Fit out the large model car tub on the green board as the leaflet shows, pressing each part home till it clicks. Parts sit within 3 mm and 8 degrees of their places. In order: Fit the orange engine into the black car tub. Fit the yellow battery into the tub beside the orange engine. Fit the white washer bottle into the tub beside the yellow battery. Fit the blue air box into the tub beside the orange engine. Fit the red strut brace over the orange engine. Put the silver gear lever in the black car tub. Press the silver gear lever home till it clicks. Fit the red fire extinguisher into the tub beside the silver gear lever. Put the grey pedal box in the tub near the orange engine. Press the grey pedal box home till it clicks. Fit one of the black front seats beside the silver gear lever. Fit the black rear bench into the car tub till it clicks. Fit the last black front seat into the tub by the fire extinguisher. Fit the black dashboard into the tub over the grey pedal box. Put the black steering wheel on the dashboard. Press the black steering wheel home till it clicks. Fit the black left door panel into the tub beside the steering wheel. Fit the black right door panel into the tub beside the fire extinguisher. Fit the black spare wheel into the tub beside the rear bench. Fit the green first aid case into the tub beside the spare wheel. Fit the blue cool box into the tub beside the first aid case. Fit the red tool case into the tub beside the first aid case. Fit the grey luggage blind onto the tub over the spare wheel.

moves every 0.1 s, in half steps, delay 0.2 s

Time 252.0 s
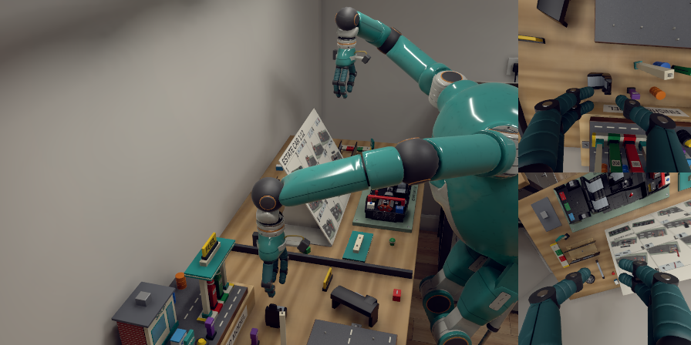C528 R566647667500600500444500417040t500471645i512528647m488528647e611620717 L500700482500600500472500404030t500524646i512477647m488477647e573627485

L500510500
hold
hold
hold
hold
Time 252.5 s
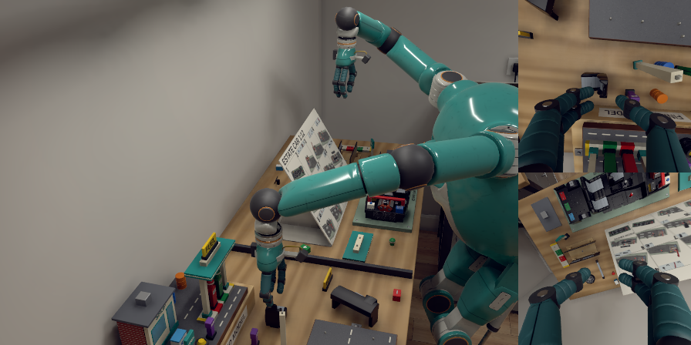C528 R566646667500600500444500417040t500471645i512528647m488528647e611620717 L500703481500600500471500404030t500524646i512477647m488477647e573628485

hold
L500514498
L501530496500498500500
L498542498
L498544500
L500536500
L500524500
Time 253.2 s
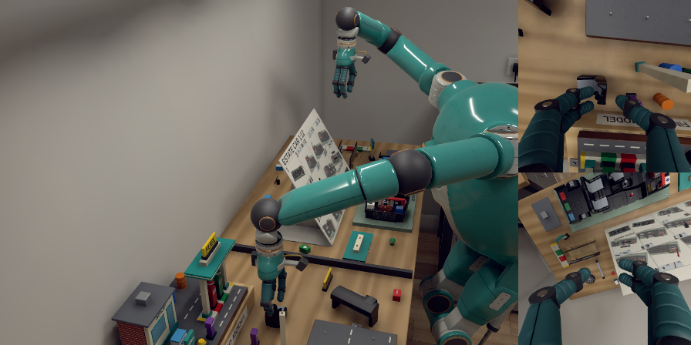C528 R566647667500600500444500417040t500471645i512528647m488528647e611620717 L500711481500600500472500404030t500524646i512477647m488477647e572632486

L500512502
L500508500
L500504500
hold
Lt500495500i500504500m500504500
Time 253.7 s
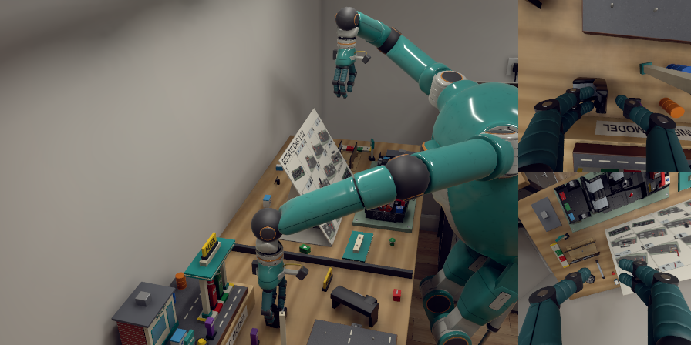C528 R566647667500600500444500417040t500471645i512528647m488528647e611620717 L500715481500600500472500404030t500524646i512477647m488477647e571634486

Lt500494500i500505500m500505500
Lm500505500
Lt500494500i500505500m500505500
Lt500494500i500505500m500505500
Lt500494500i500505500m500505500
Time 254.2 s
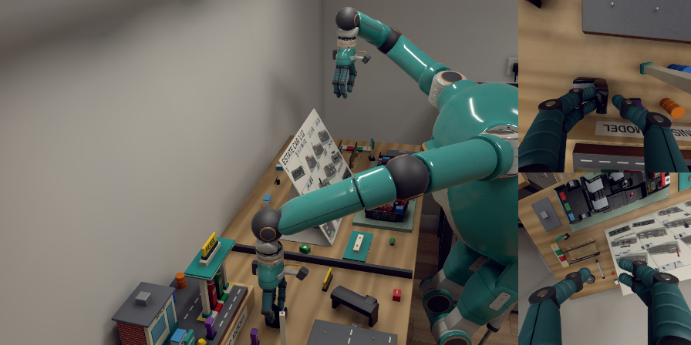C528 R566647667500600500444500417040t500471645i512528647m488528647e611620717 L500715481500600500472500404019t500518646i512482647m488482647e571634486

Lt500494500i500505500m500505500
Lt500499500i500501500m500501500
Lt500490495i500507497m500507497
Lt500480489i500515493m500515493
Lt500474485i500520490m500520490
hold
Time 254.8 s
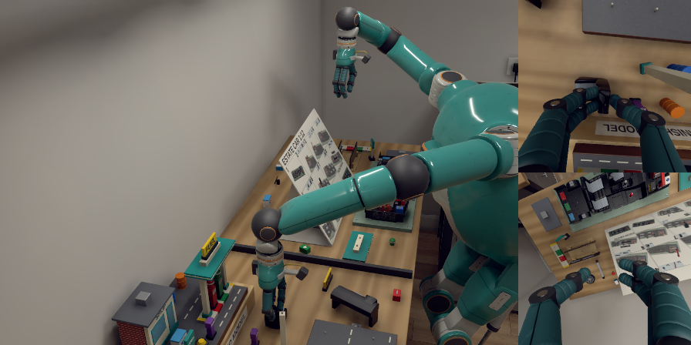C528 R566647667500600500444500417040t500471645i512528647m488528647e611620717 L500715481500600500472500404010t500513646i512486647m488486647e571634486

Lt500476487m500520491
Lt500479489i500517493m500518493
Lt500484493i500513495m500514495
hold
Lt500484492m500514494
L500498500t500483492
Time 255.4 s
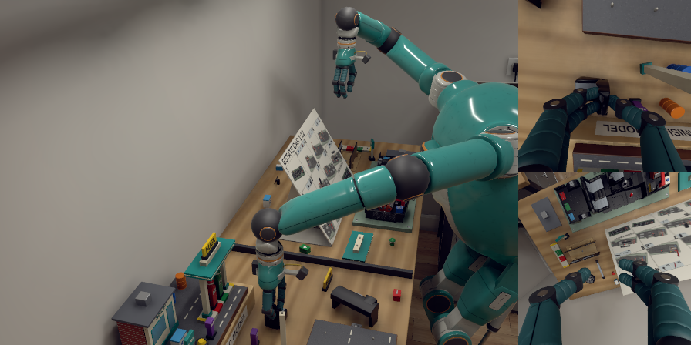C528 R566647667500600500444500417040t500471645i512528647m488528647e611620717 L500715481500600500472500404008t500512645i512486646m488486646e571634486

L500486500
L500468500
L500446500
L502426502500502500500e508460499
L505404507500504500500e514446501
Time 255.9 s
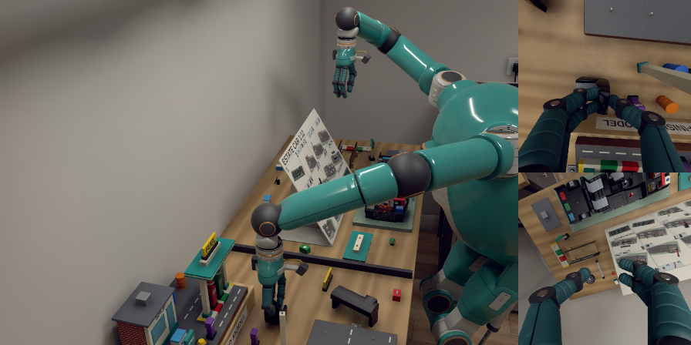C528 R566647667500600500444500417040t500471645i512528647m488528647e611620717 L500708481500600500472500404008t500512645i512486646m488487646e572631485

L509390516500510500500
L520388538500522500500
L534400559498534498500
L546424582498546498500
L555452599500556500500t500482491i500514494m500515493
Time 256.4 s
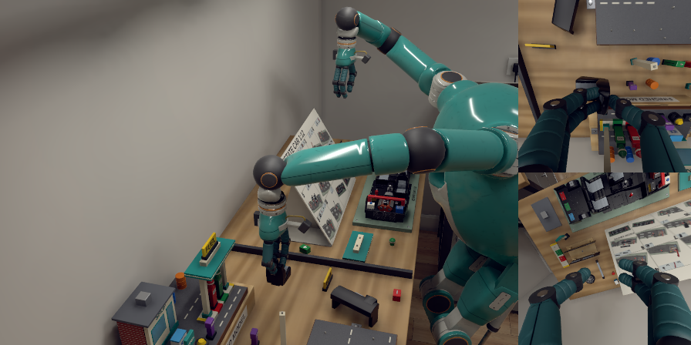C528 R566646667500600500444500417040t500471645i512528647m488528647e611620717 L505681489500600499457499410008t500512645i512486646m488487646e579615484

L560480606500562500500t500483492i500514495m500514494
L564500609498564498500t500481490i500515494m500516493e519476497
L563512611498564498500t500482491m500515494e507480507
L563516613500564498500t500481490m500516493e500484512
L563518613500564498500t500479489i500518492m500517492
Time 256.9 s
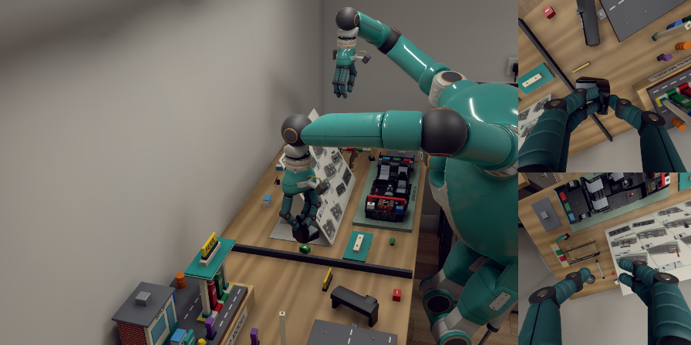C528 R566647667500600500444500417040t500471645i512528647m488528647e611620717 L521675517499600498415498448007t500512645i512486646m488488646e585607482

L563518611500564498500t500477487i500520491m500518492
L564518609500562498500
L563518611501562496500t500479489i500518492m500515493
L561518611499564496500t500478489i500519492m500516493e467488557
L561518611498564498500t500480490i500518492e466488565
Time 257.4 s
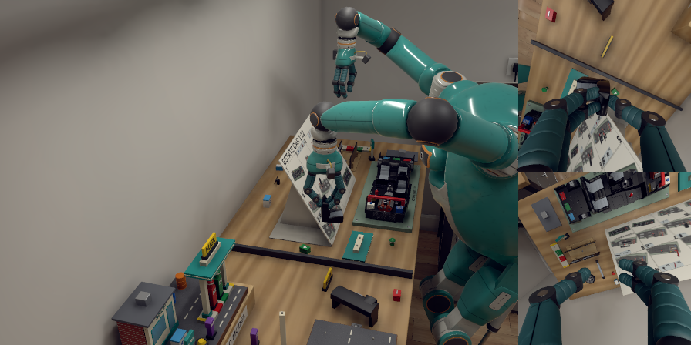C528 R566646667500600500444500417040t500471645i512528647m488528647e611620717 L539680548499600497400499505007t500511644i512486646m488488646e580604490

L564518609500564498500t500484493i500514494m500512495e465494571
L563516611500564498500e465494579
L564518609500562498500t500483492i500515494e467498592
L561518611500562498500t500484492i500514494
L562520609499564496500t500481491i500516493m500513494
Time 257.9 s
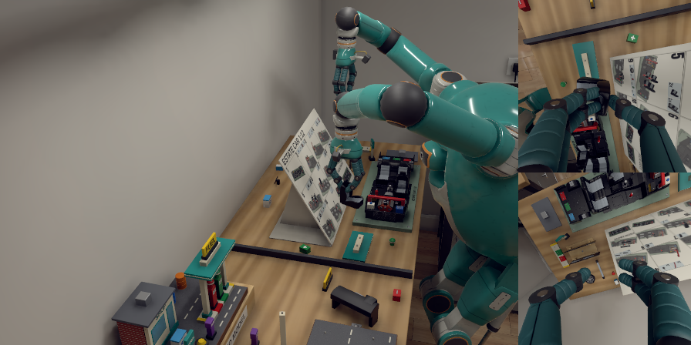C528 R566646667500600500444500417040t500471645i512528647m488528647e611620717 L556685578498600496421501562007t500512645i512486646m488488646e571602512

L561516611498564498500t500484492i500514494m500511495
L562518609500562498500
L561516611500562498500e496518611
L561516611499564496500t500483492i500515494m500513495e506520615
L561518611499564496500
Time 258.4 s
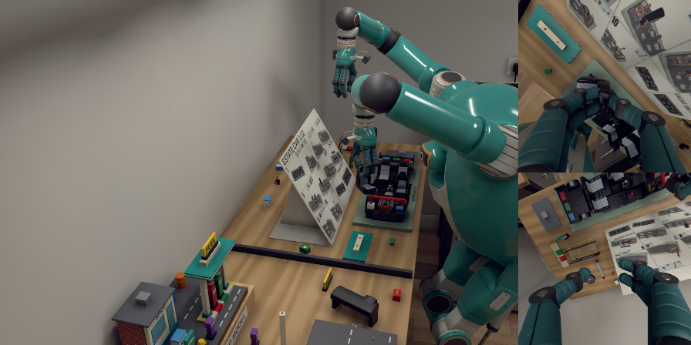C528 R566646667500600500444500417040t500471645i512528647m488528647e611620717 L573690608498600495471504595007t500512645i512486646m488488646e567606542

L560520606500560498500t500484492m500512495
L556520597500556498500
L542534571500542498500t500482491i500517493m500514494
L525550543500524498500i500516493m500513494
L509546518502510500500t500484493i500515494m500512495
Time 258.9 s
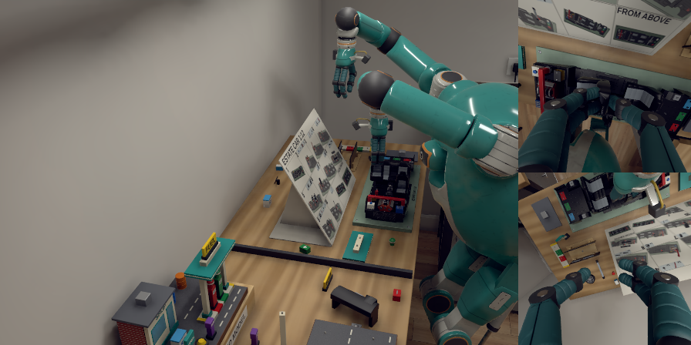C528 R566647667500600500444500417040t500471645i512528647m488528647e611620717 L589696635498600494523506597007t500511645i512486646m488488646e572616570

L501532504502504500500
L498518498
L500510498
L500504500
hold
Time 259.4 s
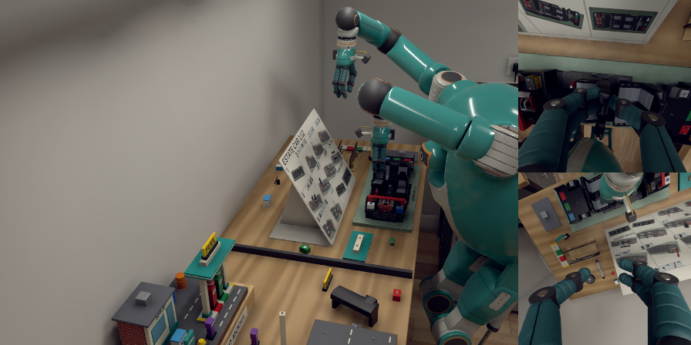C528 R566646667500600500444500417040t500471645i512528647m488528647e611620717 L590704637498600495528506596007t500512645i512486646m488488646e572621573

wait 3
L504512499498496502500
L507524497496494501500
L507526497
L502520498498498500500
L500512500
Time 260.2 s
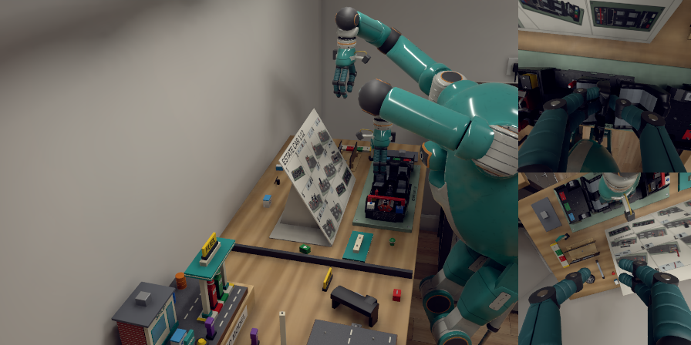C528 R566647667500600500444500417040t500471645i512528647m488528647e611620717 L591708637497600493525507596007t500512645i512486646m488488646e573623575

L500506500
L500504500
hold
Lt500482491i500517492m500513494
Lt500479489i500519491m500515493
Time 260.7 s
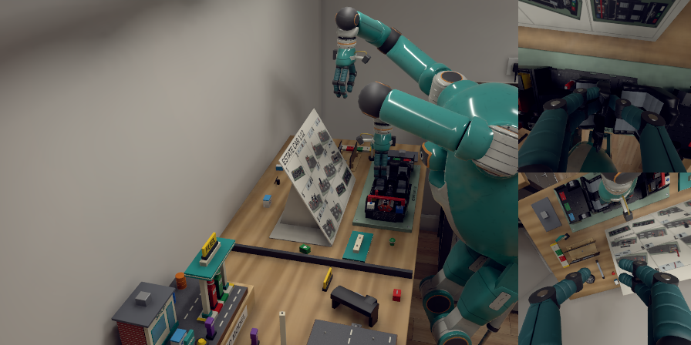C528 R566647667500600500444500417040t500471645i512528647m488528647e611620717 L591710637498600493525508597007t500512645i512487646m488488646e573624575

Lt500477487i500521490m500517492
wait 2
L500510500t500473483i500525487m500521489
L500516500t500471483i500526487m500523489
L500522498
L500526500i500526487
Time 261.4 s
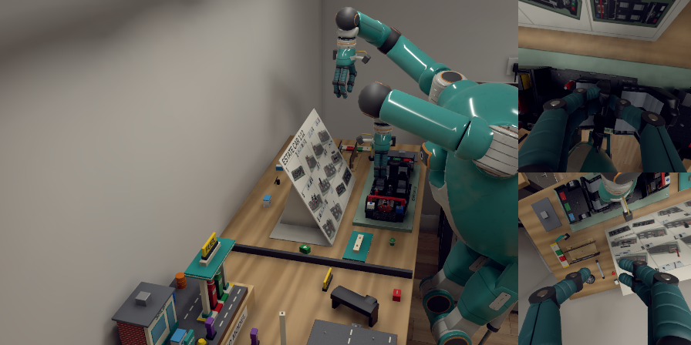C528 R566646667500600500444500417040t500471645i512528647m488528647e611620717 L591711637497600493525508597006t500511644i512487646m488489645e573624575

L500526500t500471481i500525488m500523488
hold
hold
hold
hold
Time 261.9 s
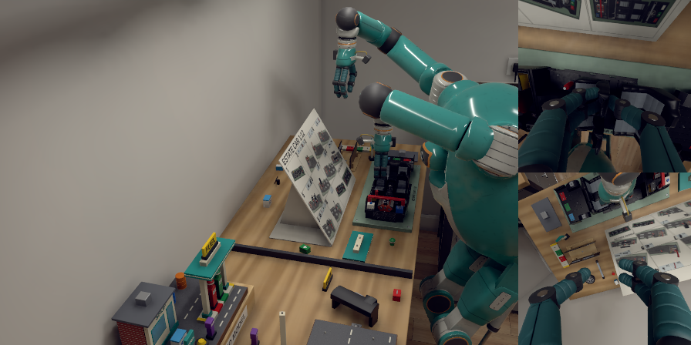C528 R566647667500600500444500417040t500471645i512528647m488528647e611620717 L591711637497600492525508597006t500510643i512486645m488488645e573624576

L500512498
L500502498t500478488i500520492m500518492
L500500498t500492497i500507498m500506498
Lt500501500i500499500m500499500
Lt500502500i500498500m500498500
Lt500502499i500497500m500497500
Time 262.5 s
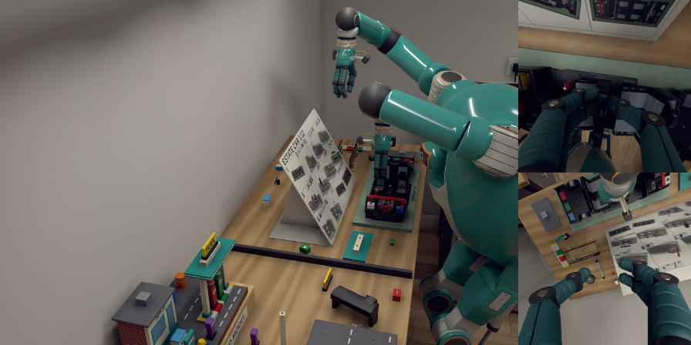C528 R566647667500600500444500417040t500471645i512528647m488528647e611620717 L591711637497600492525508597007t500511644i512485646m488488645e573624576

Lt500503499i500496500m500496500
Lt500510501i500492501m500491501
Lt500511502i500494501m500490501
Lt500508502i500497501m500491501
Lm500497501
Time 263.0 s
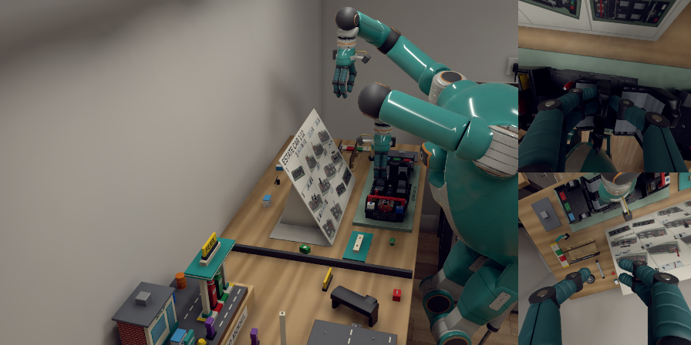C528 R566646667500600500444500417040t500471645i512528647m488528647e611620717 L591711637498600492525508597021t500518644i512479646m488481646e573624575

hold
Lt500501500
Lm500501500
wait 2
L500486500
L500470500
L500456500e505470493
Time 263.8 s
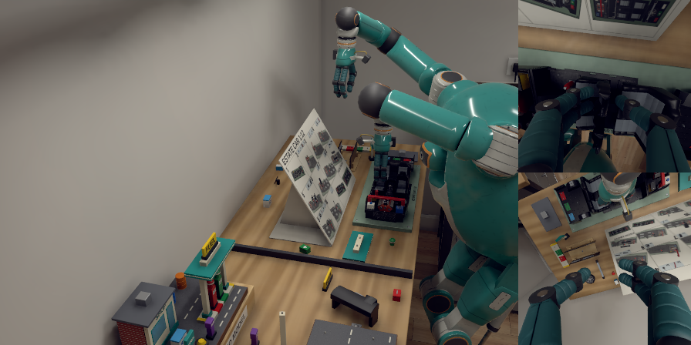C528 R566646667500600500444500417040t500471645i512528647m488528647e611620717 L591711637498600492525508597030t500524645i512477647m488476647e573624575

L500450500t500502500i500498500m500498500e507466493
L498454500
L500464500t500502500
L500472502
L500486500
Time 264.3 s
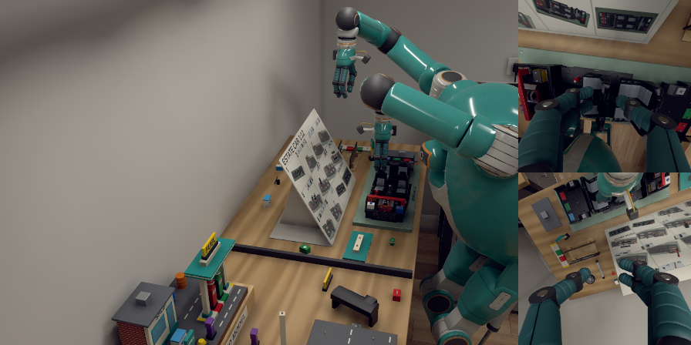C528 R566647667500600500444500417040t500471645i512528647m488528647e611620717 L591699637498600493525508597033t500526645i512476647m488475647e574616573

L500494500
hold
hold
hold
B499499503
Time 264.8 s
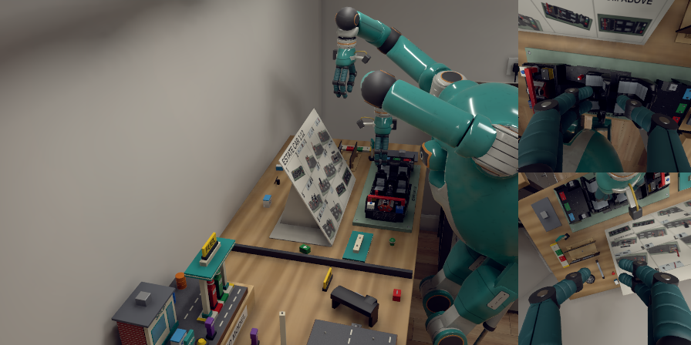C528 R566646667500600500444500417040t500471645i512528647m488528647e611620717 L591696637498600493525508597034t500526645i512475647m488475647e574615573

B497495513
B495490528
B492485542
B490481554
B489477563
B488475569
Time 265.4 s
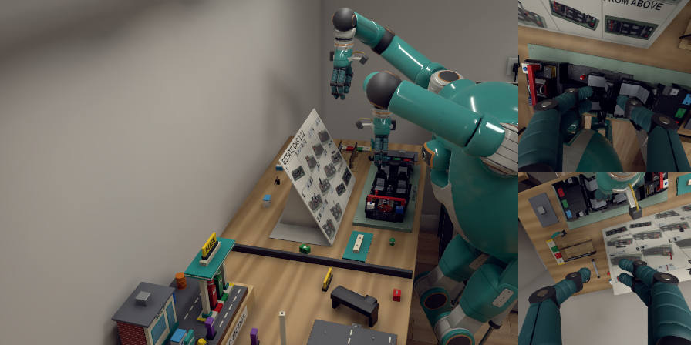C528 R562647662500600500452500412040t500471645i512528647m488528647e600620717 L589696635498600492515508599034t500526645i512475647m488475647e580615568

B488474572
B488474572
B488475568
B489478562
B491481552
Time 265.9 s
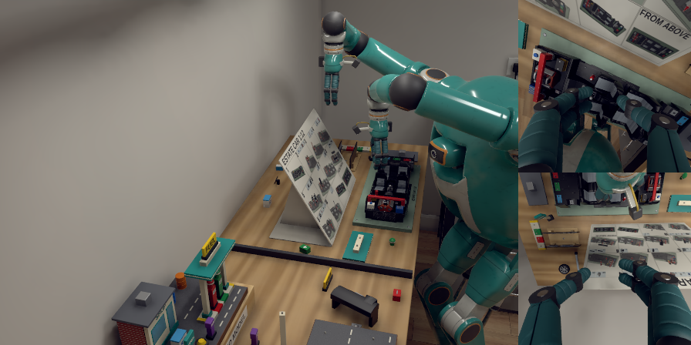C528 R552646648500600500477500403040t500471645i512528647m488528647e574620710 L586696629500600492489508599034t500526645i512475647m488475647e595615562

B493486540
B495491527
B498496513
hold
hold
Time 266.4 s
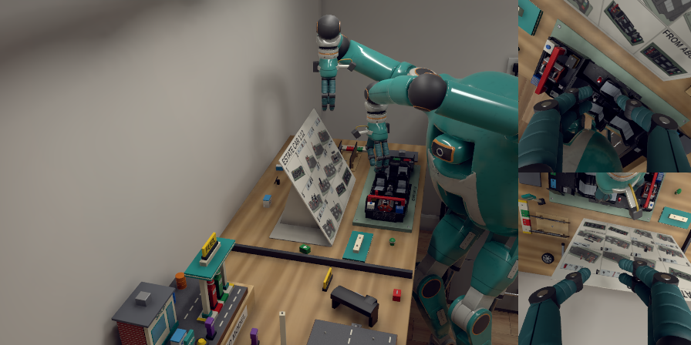C528 R548647639500600500493500400040t500471645i512528647m488528647e562620705 L585696625502600492473508596034t500526645i512475647m488475647e602615561

hold
hold
hold
hold
hold
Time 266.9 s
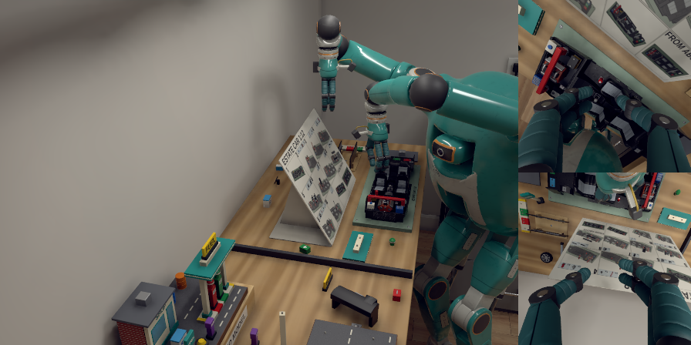C528 R548646639500600500493500400040t500471645i512528647m488528647e563620705 L585696625502600492473508596034t500526645i512475647m488475647e602615561

L495500483500498500500t500508500i500492500m500492500
L490500464500496500500t500516500i500483500m500484500
L486502441502492500500t500524500i500476500m500477500
L481502423502490500500t500527500i500473500m500473500
L475502404500488502500t500526500i500472499m500472499
L471502391500488502500t500519500i500480499
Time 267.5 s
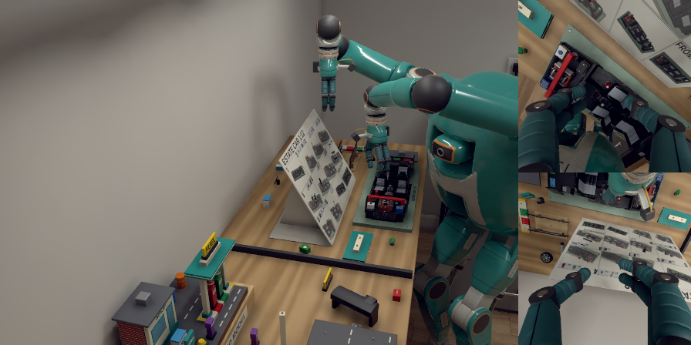C528 R548647639500600500493500400040t500471645i512528647m488528647e563620705 L583696615502600493469507595069t500544646i512458647m488458647e603615550

L470502383502486500500t500512499
L469502381502484500500
L469502381502484502500t500502500m500498500e535498417
L469502381500486502500
L467500380500486502500
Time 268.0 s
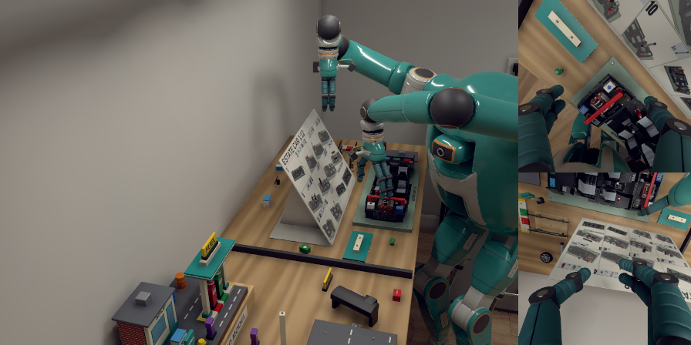C528 R548647638500600500493500400040t500471645i512528647m488528647e563620705 L574697585501600495457505590116t500568645i512434647m488434646e610615524

L467502378502484500500
L469502379502484500500
L469502381500486502500
L467502380500486502500
L467502380502486500500
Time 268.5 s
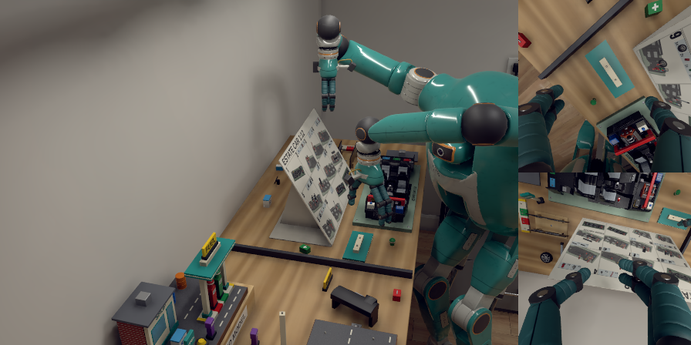C528 R548647638500600500493500400040t500471645i512528647m488528647e563620705 L565697551501600497444503583118t500568646i512434647m488433647e620618506

L469502381502484500500e521516471
L469502381500484502500e518512479
L467502380500486502500e511520484
L467500380502486502500e502522490
L470506385502486500500
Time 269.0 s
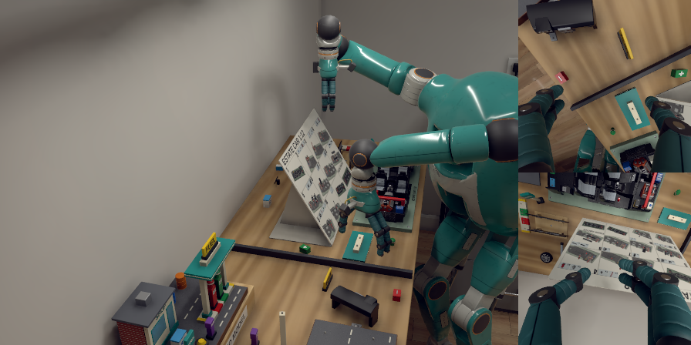C528 R548646639500600500493500400040t500471645i512528647m488528647e563620705 L556698518500600498433502574118t500568646i512434647m488433647e626624498

L472508395500486502500
L479522423500490502500
L487538451500494502500
L492536478
L497526493
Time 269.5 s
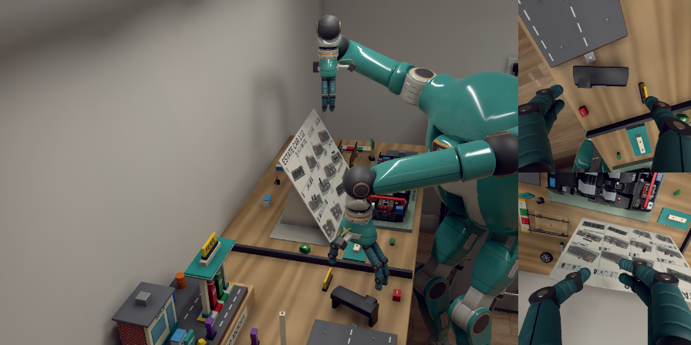C528 R548646639500600500493500400040t500471645i512528647m488528647e562620705 L549701492500600500425500566118t500568646i512434647m488433647e622632499

L500516502498500500500
L500510502
hold
L500502500
hold
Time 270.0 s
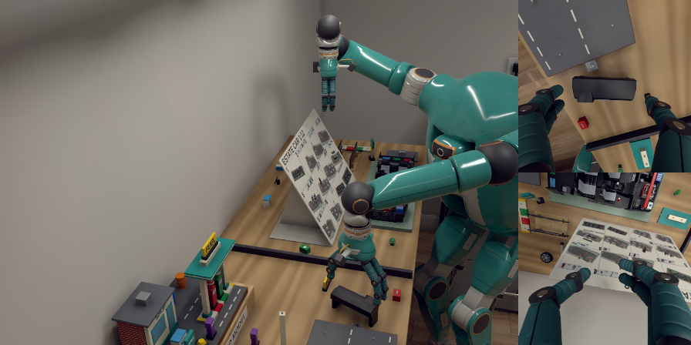C528 R548646639500600500493500400040t500471645i512528647m488528647e562620705 L549707490500600499425500566118t500568646i512434647m488433647e621635499

hold
hold
L500512498t500504500i500495500m500496500
L500526498
L500536498
L498536500
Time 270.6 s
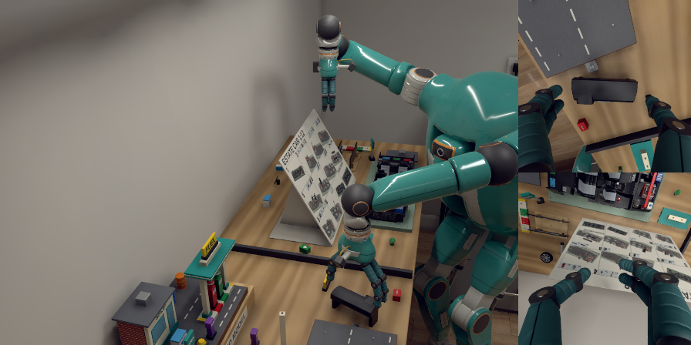C528 R548647639500600500493500400040t500471645i512528647m488528647e562620705 L549710490500600499425500566124t500571646i512430647m488430646e621636499

L500526500
L500516500
L500510500
L500508500
hold
